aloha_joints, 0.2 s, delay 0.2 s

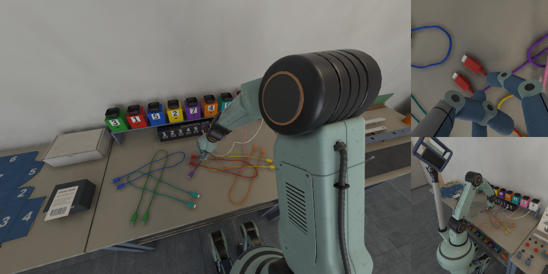R joints -4 20 113 41 31 84, 465 125 52, 17 36 -92, -39 -83 -40, 26, tips 0 28 102, 15 9 147, -15 9 147. Torso joints 146. Base. Camera 59 192 644, 64 -16 -75, -24 -97 0
[-0.076, 0.355, 1.964, 0.720, 0.533, 1.471, 0.18, 0.000, 0.028, 0.102, 0.015, 0.009, 0.147, -0.015, 0.009, 0.147, 0.146, 0.000, 0.000, 0.000]

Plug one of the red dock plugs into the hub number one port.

[-0.094, 0.386, 1.957, 0.748, 0.500, 1.458, 0.18, 0.000, 0.028, 0.101, 0.015, 0.009, 0.146, -0.015, 0.009, 0.146, 0.146, 0.000, 0.000, 0.000]
